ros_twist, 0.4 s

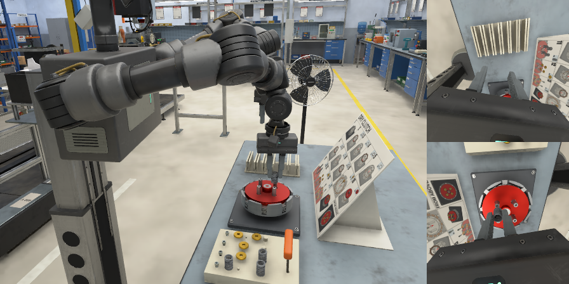R 536 -20 153, 0 -1 -100, -100 -8 0, 20. L 520 277 222, 0 0 -100, 90 -43 0, 46. Base. Camera 493 -869 575, -15 92 -36, 99 15 -2

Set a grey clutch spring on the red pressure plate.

right_twist: {linear: {x: 0.011, y: 0.071, z: -0.007}, angular: {x: 0.00, y: 0.00, z: 0.00}}
right_gripper: {position: 0.000}
left_twist: {linear: {x: 0.000, y: 0.000, z: 0.000}, angular: {x: 0.00, y: 0.00, z: 0.00}}
left_gripper: {position: 0.046}
cmd_vel: {linear: {x: 0.000, y: 0.000}, angular: {z: 0.000}}
